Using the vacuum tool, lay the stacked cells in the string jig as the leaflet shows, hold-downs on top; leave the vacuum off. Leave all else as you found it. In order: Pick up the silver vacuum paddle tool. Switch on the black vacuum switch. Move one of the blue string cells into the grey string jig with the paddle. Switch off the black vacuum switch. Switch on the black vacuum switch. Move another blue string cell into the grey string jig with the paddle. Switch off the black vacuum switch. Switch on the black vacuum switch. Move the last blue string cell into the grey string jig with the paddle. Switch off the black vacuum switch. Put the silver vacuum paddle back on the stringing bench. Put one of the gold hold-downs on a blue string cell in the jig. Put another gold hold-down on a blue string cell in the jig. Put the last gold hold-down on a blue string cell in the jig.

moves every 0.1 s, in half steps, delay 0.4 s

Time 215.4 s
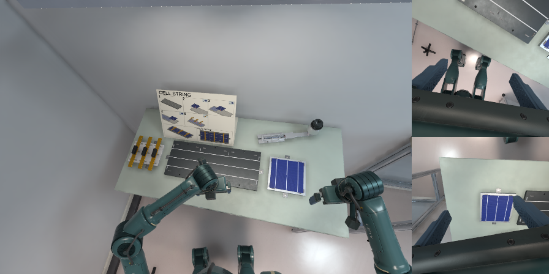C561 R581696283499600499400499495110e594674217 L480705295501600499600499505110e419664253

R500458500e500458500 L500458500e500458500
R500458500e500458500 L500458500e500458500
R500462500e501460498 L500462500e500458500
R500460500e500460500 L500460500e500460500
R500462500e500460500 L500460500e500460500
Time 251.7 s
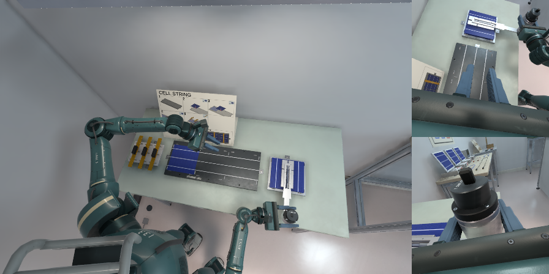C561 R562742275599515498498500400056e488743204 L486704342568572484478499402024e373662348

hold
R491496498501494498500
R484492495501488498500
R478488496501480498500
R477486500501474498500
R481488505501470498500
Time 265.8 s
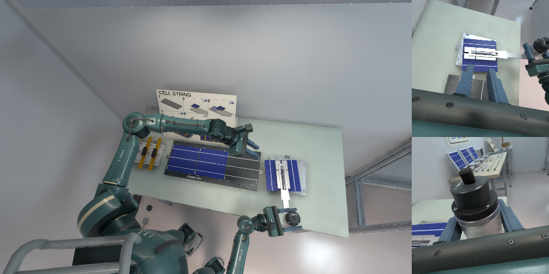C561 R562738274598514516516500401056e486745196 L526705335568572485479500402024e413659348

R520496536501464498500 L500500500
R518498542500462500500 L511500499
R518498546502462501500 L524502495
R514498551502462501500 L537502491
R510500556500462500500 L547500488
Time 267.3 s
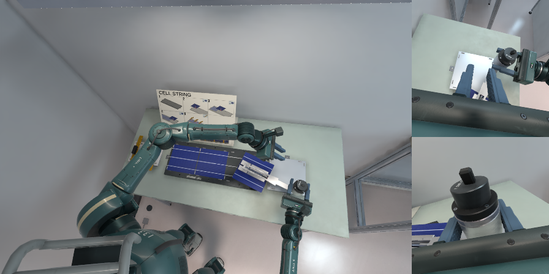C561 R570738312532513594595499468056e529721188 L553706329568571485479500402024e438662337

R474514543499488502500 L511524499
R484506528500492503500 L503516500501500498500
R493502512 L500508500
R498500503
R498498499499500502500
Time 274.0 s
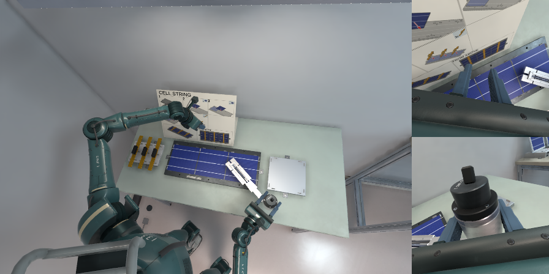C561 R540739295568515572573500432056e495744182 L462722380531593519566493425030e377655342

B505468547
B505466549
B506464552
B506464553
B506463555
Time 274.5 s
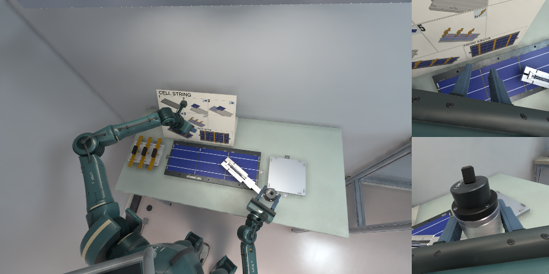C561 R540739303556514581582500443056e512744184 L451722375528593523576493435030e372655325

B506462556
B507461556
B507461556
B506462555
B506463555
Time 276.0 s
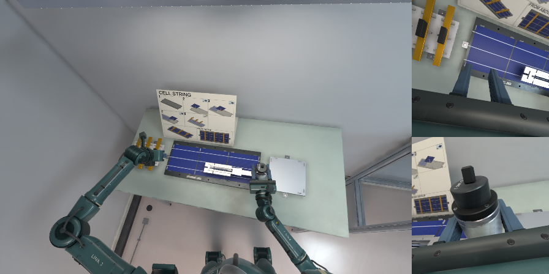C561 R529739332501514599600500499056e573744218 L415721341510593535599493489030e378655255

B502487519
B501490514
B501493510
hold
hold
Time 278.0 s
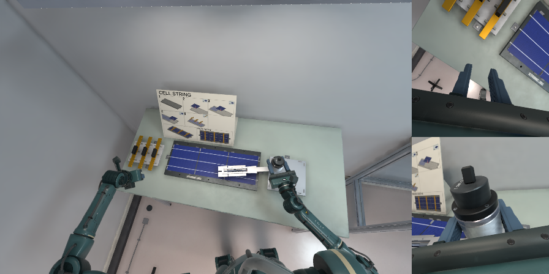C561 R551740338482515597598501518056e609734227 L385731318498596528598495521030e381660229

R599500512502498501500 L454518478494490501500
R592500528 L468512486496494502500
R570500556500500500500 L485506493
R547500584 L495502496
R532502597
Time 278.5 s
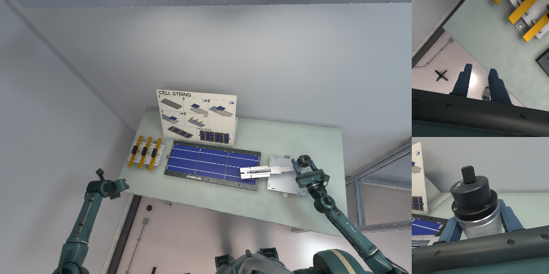C561 R579740338478515596598501522056e625721219 L364740307494598520593499536030e380663225

R525502599
R522502600
R522502597
R521504594500502503500
R520506589
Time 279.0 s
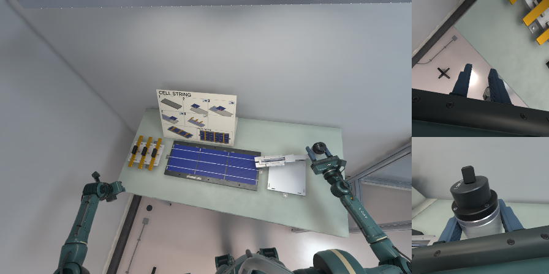C561 R596741355477514596597500523056e627719231 L360741305492598518592500538030e380664225

R515520572499500504500
R513530553
R507538528499502504500
R503536510498502506500
R499526502499500504500
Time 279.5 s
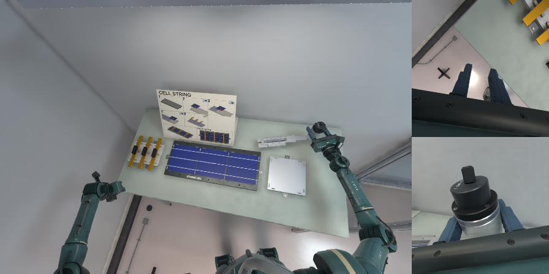C561 R602742382477514596597501523056e619720255 L360741305492598518592500538030e380664225

R498514499500500503500
R498506499
hold
hold
R500498500500500500526
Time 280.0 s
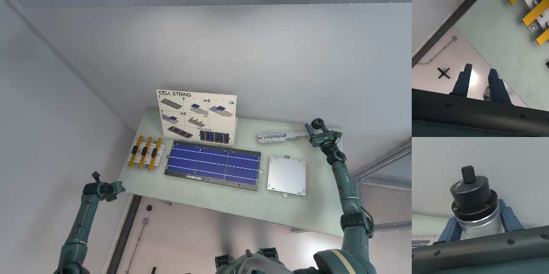C561 R604750389477514596597504523056e608723264 L360741305492598519593500538030e380664225

hold
hold
hold
hold
hold
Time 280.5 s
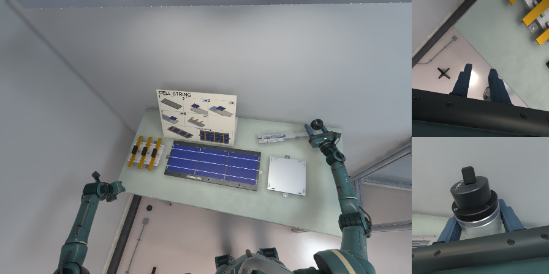C561 R603751389477513596597504523062e607723264 L360741305492598519593500538030e380664225

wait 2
R500500497
R505496484
R510488464
R513476450
R513468440
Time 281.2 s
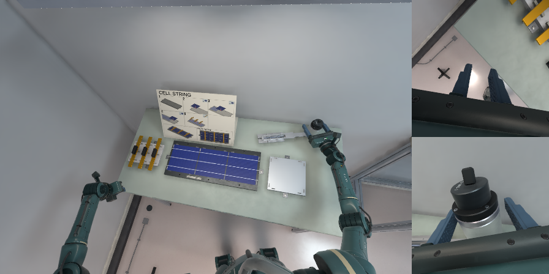C561 R603751389477514596597504523082e607723264 L360741305492598519592500538030e380664225

R515454438
R512444441
R508440453
R507444465
R504452475501498498500
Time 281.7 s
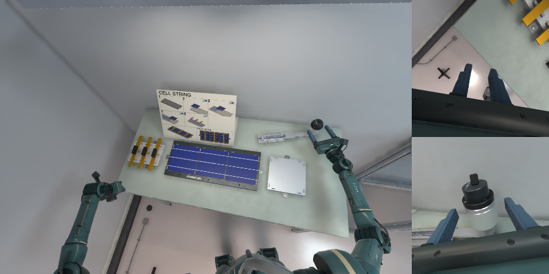C561 R606746377477514596597505522082e617722252 L360741305492598519593500538030e380664225

R502466481
R502482491
hold
R500500500
hold
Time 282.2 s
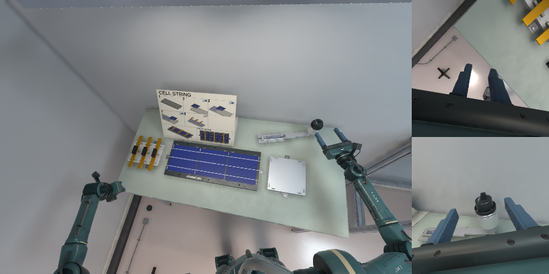C561 R609732366477514596597504523082e632711240 L360741305492598519592500538030e380664225

hold
B499503496
B497508488
B495513479
B494518471
B493523463
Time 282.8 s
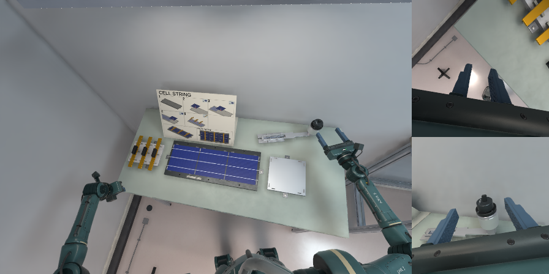C561 R609730365477514596597504523082e633709239 L360741305492598519593500538030e380664225

B491527457
B490530452
B489533447
B489535444
B489537442
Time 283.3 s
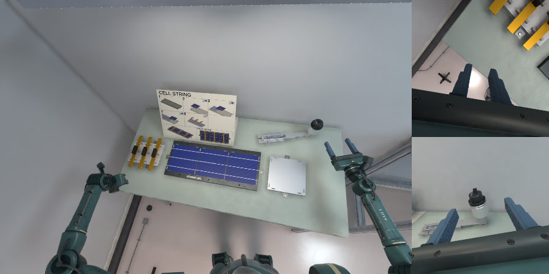C561 R617731350487514598599504512082e628709224 L362741317494598519596500528030e375664233

B489537441
B489536442
B489535445
B489533448
B490530452
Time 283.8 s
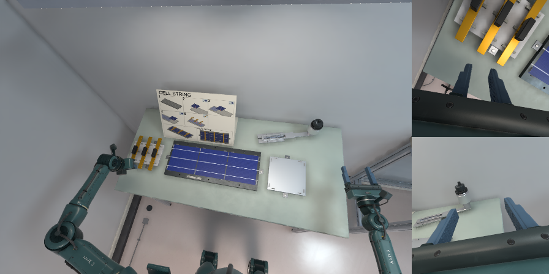C561 R627730317508514599600504492082e612709193 L371741338498598520600500507030e366664253

B492526458
B493521465
B494517472
B496512480
B498507489
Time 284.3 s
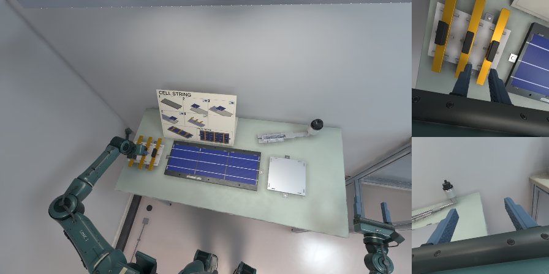C561 R629730285527514595596504472082e590709166 L383741356502598520599500487030e361664275

hold
hold
hold
hold
hold
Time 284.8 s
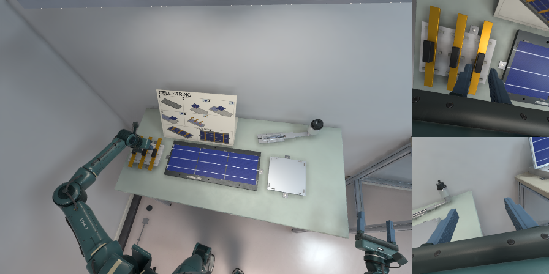C561 R629730273535514593593504464082e578709155 L389741363504598520598500480030e361664285

L502514501
L500530503
L502544504e508518509
L502550504e510522510
L502542504
L502528501
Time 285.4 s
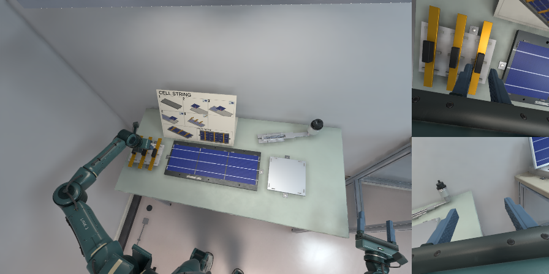C561 R629730273535514593593504464082e578709155 L389742363504598520598500480030e361664285

L500514500
hold
hold
hold
L500514500
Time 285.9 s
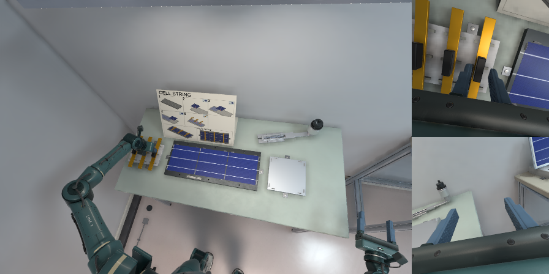C561 R629730273535514593593504464082e578709155 L389753364504598520598500480030e364669288

L500528500499502502500
L500532500
L500528500
L500520500
L500512500
hold
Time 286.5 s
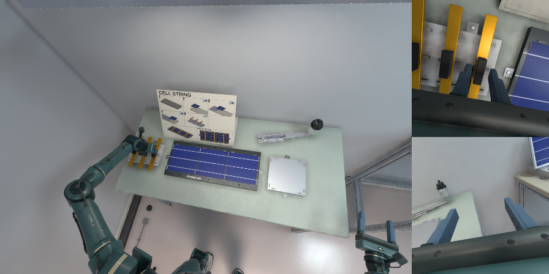C561 R629730273535514593593504464082e578709155 L389757363503598519598501479030e365670289

hold
hold
L500500500500500500470
hold
hold
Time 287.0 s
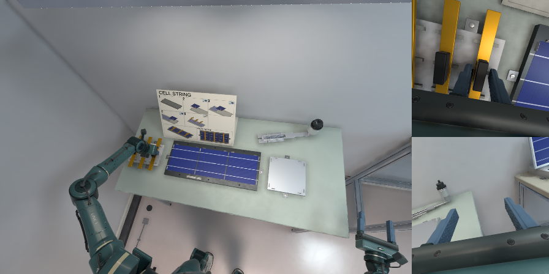C561 R629730273535514593593504464082e578709155 L389762364503598519598501479030e366672290

hold
hold
hold
L500494500
L498484499
L507468498
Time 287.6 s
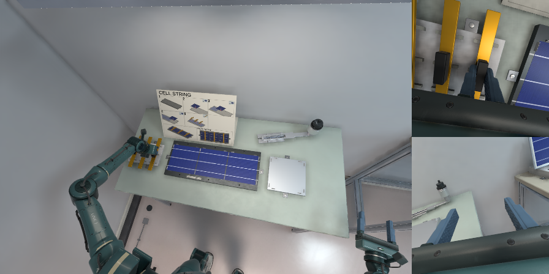C561 R629730273535514593593504464082e578709155 L389762364503598519598501479015e366672290

L518456496
L542460492
Re500500500 L571476483e513482510
L593490480e525484519
L600498478e531488521
L603500478
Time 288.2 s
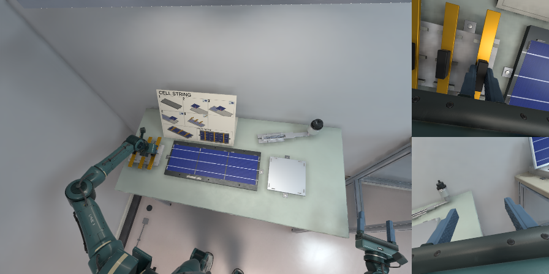C561 R629730273535514593593504464082e578709155 L391756363503598519598501479015e364670289

L603500478
L603500478
L603498478e554496528
L603500478e562490527
L603500478501500498500
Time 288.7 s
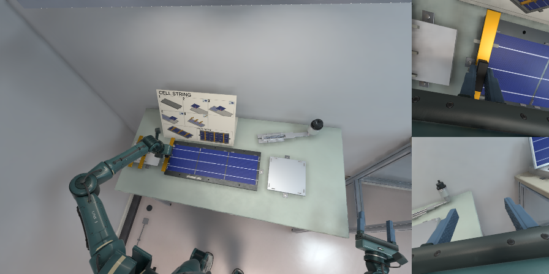C561 R629730273535514593593504464082e578709155 L415753358503598519598501479015e371666294

L603498478
L601496479
L600500478
L601500479e582500515
L603500478
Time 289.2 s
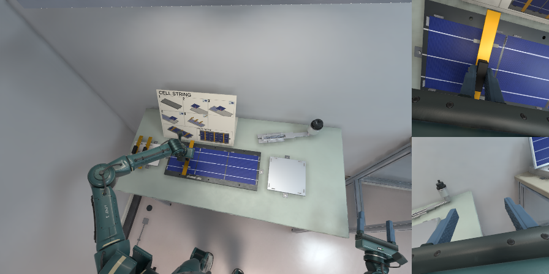C561 R629731273535514593593504464082e579710155 L443753352503598520598501479015e387665301

L603500478
L601500477
L601498479e588510494
L600500478e591508486
L599500480
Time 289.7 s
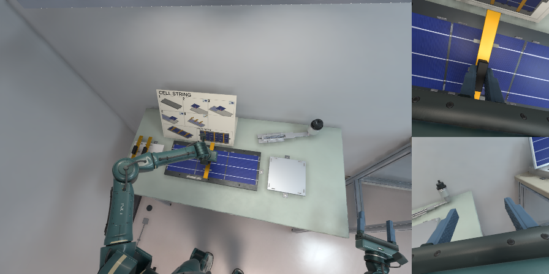C561 R629730273535514593593504464082e578709155 L472753347504598520598501479015e409666306

L589502482
L571508483
L548514489
L522520497
L506516499
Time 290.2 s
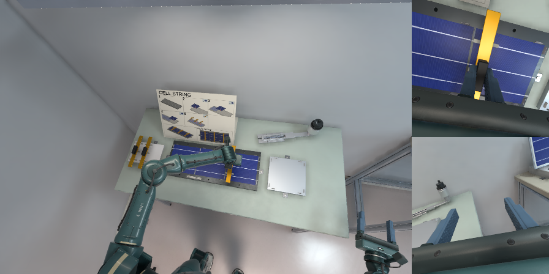C561 R629730273535514593593504464082e578709155 L500753341504598520598501479015e433670304

L500508500
hold
hold
L500504500
L497508500497500500500
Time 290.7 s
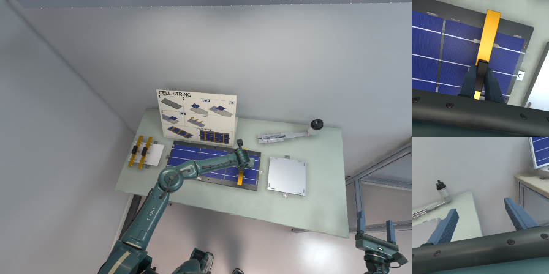C561 R629730273535514593593504464082e578709155 L511757339504598520598500479015e444676300

L497512500
L500512500
L501512498
L500510500
L499508502
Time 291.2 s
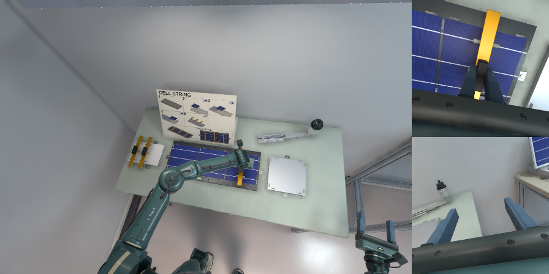C561 R629730273535514593593504464082e578709155 L511758339504598519598500479015e444677299

L499506502
L500504500
hold
hold
L500502500500500500515
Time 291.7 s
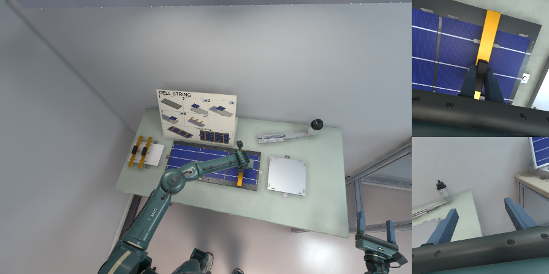C561 R629730273535514593593504464082e578709155 L511761339504598519598500479015e445679299

hold
hold
hold
hold
hold
L500494500
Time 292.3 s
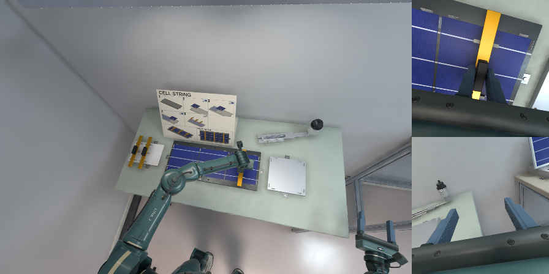C561 R629730273535514593593504464082e578709155 L511762339504598519598501479024e445679299

L500482500
L497466500e490474507
L490450503e486460512
L468450506
L435464513
L410480519
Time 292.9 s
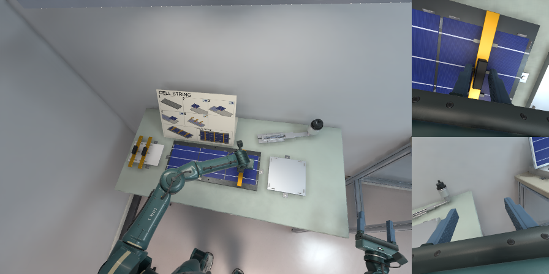C561 R629730273535514593593504464082e578709155 L511759338504598519598500479030e445678299

L399492523500500500500
L397498522e409482514
L396502521e414482507
L395500523e412484500
L395500523
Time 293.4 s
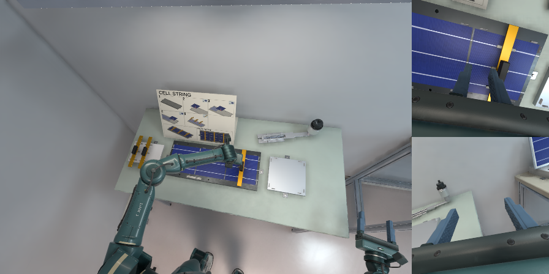C561 R629730273535514593593504465082e578709155 L495750342504598519598500479030e430668304

L395500523
L395502523
L397500522e423498482
L396500521e430494479
L395500523
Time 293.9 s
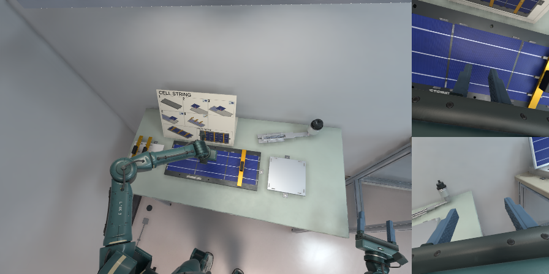C561 R629730273535514593593504464082e578709155 L466749348504598519598500479030e405664306

L395500523
L397502522
L395502523
L396500524e450502470
L395500523e456502472
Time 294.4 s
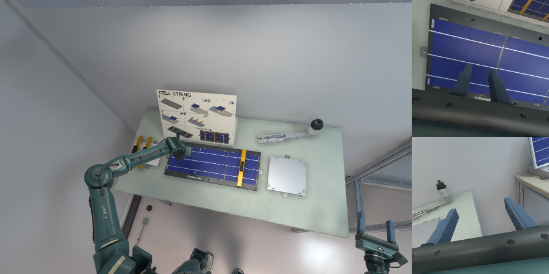C561 R629730273535514593593504464082e578709155 L437749354504598519598500479030e384664300

L396500524e462506474
L395502523502500501500e467506474
L395500523
L395500523
L404502520
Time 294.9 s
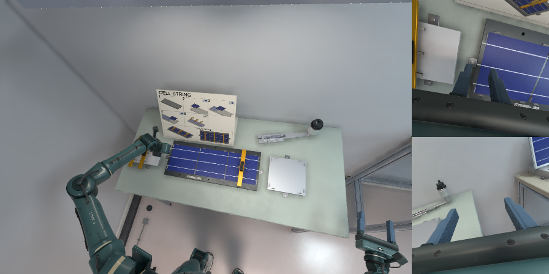C561 R629730273535514593593504464082e578709155 L408750360504598519598500479030e369666292

L418506518
L442512513
L470522507500498500500
L489520504
hold
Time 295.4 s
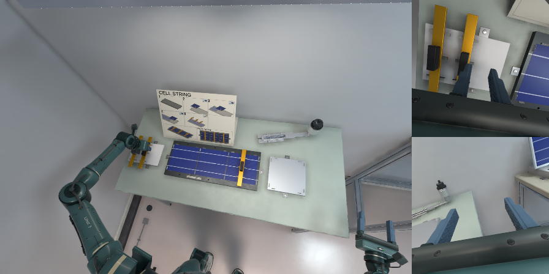C561 R629730273535514593593504464082e578709155 L380750365504598520598501479030e362668286

L500502500
hold
hold
L501516498
L501530498499500502500
L500532500
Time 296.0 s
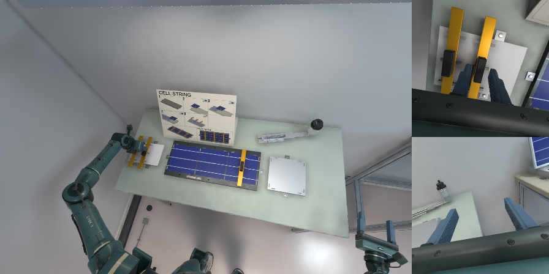C561 R629730273535514593593504464082e578709155 L374754367503598520598501479030e362671287

L500528500
L500520500
L502510501
L500504500
hold
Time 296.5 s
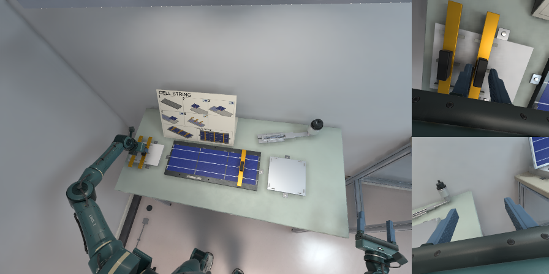C561 R629730273535514593593504464082e578709155 L374759366503598519598501479030e364673288

hold
L500500500500500500470
hold
hold
hold
hold
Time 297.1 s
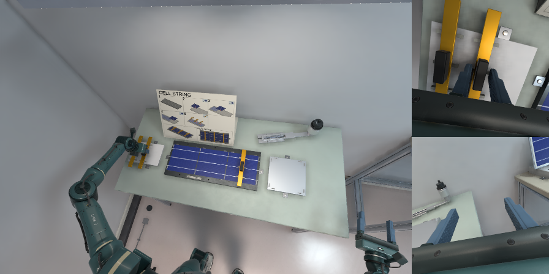C561 R629730273535514593593504464082e578709155 L374761366503598519598501479030e365674289

hold
L500498500
L500490500e498490499
L502476501e495484496
L510462497e489480491
L525456494
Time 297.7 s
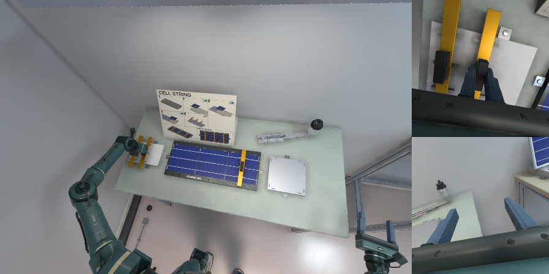C561 R629730273535514593593504464082e578709155 L374761366503598519598501479015e365674289

L555468487
L582484482
L596494480
L601498479e522490517
L603500478e528486519
